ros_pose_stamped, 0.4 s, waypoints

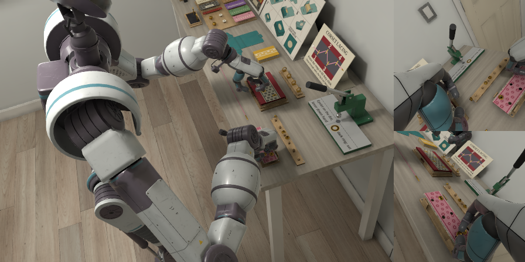R 499 -60 36, 2 1 -100, 87 49 2, 0, tips 24 43 133, 27 73 135, 9 54 84. L 540 167 156, 1 -1 -100, -94 35 -1, 11, tips 25 -36 133, 26 -80 135, 8 -54 93. Base. Camera 189 -1028 1293, 6 69 -72, 95 -26 -17
right_pose: {position: {x: 0.4986, y: -0.0600, z: 0.0362}, orientation: {x: 0.504, y: 0.863, z: 0.008, w: 0.006}}
right_gripper: {position: 0.0002}
right_thumb: {thumb_x: 0.0241, thumb_y: 0.0429, thumb_z: 0.1331}
right_index: {index_x: 0.0268, index_y: 0.0727, index_z: 0.1352}
right_middle: {middle_x: 0.0090, middle_y: 0.0543, middle_z: 0.0842}
left_pose: {position: {x: 0.5401, y: 0.1670, z: 0.1564}, orientation: {x: -0.570, y: 0.821, z: -0.004, w: 0.001}}
left_gripper: {position: 0.0108}
left_thumb: {thumb_x: 0.0246, thumb_y: -0.0360, thumb_z: 0.1330}
left_index: {index_x: 0.0264, index_y: -0.0803, index_z: 0.1348}
left_middle: {middle_x: 0.0082, middle_y: -0.0542, middle_z: 0.0931}
base: {forward: 0.0000, left: 0.0000, turn_left: 0.000}

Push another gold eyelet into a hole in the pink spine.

right_pose: {position: {x: 0.4959, y: -0.0599, z: 0.0319}, orientation: {x: 0.504, y: 0.863, z: 0.008, w: 0.006}}
right_gripper: {position: 0.0000}
right_thumb: {thumb_x: 0.0249, thumb_y: 0.0464, thumb_z: 0.1320}
right_index: {index_x: 0.0279, index_y: 0.0697, index_z: 0.1341}
right_middle: {middle_x: 0.0090, middle_y: 0.0543, middle_z: 0.0841}
left_pose: {position: {x: 0.5403, y: 0.1670, z: 0.1561}, orientation: {x: -0.570, y: 0.821, z: -0.004, w: 0.001}}
left_gripper: {position: 0.0105}
left_thumb: {thumb_x: 0.0245, thumb_y: -0.0360, thumb_z: 0.1323}
left_index: {index_x: 0.0264, index_y: -0.0804, index_z: 0.1348}
left_middle: {middle_x: 0.0082, middle_y: -0.0542, middle_z: 0.0932}
base: {forward: -0.0001, left: 0.0000, turn_left: 0.000}
